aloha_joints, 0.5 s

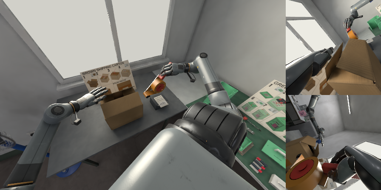R joints -20 52 48 84 131 -86 -102, 404 -568 299, 72 28 -63, 23 76 60, 16, tips 17 31 123, 25 63 124, 6 62 125, -13 56 120. L joints 38 22 -37 77 -95 46 128, 563 -117 219, 12 -42 -90, -25 87 -43, 28, tips 58 -103 74, 33 -143 96, 6 -153 101, -22 -144 97. Torso joints 739. Base. Head -45 48. Camera 107 -57 712, 47 -47 -74, -71 -71 0
[0.662, 0.376, -0.651, 1.336, -1.665, 0.811, 2.225, 0.29, 0.058, -0.103, 0.074, 0.033, -0.143, 0.096, 0.006, -0.153, 0.101, -0.022, -0.144, 0.097, -0.349, 0.900, 0.846, 1.470, 2.288, -1.506, -1.782, 0.16, 0.017, 0.031, 0.123, 0.025, 0.063, 0.124, 0.006, 0.062, 0.125, -0.013, 0.056, 0.120, 0.739, 0.000, 0.000, 0.000, -0.783, 0.837]

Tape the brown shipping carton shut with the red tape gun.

[0.682, 0.343, -0.662, 1.293, -1.664, 0.807, 2.204, 0.29, 0.058, -0.103, 0.074, 0.033, -0.142, 0.097, 0.006, -0.153, 0.101, -0.022, -0.144, 0.097, -0.343, 0.892, 0.843, 1.459, 2.288, -1.510, -1.793, 0.01, 0.023, 0.066, 0.106, 0.023, 0.043, 0.116, 0.006, 0.050, 0.120, -0.013, 0.054, 0.119, 0.739, 0.000, 0.000, 0.000, -0.783, 0.837]
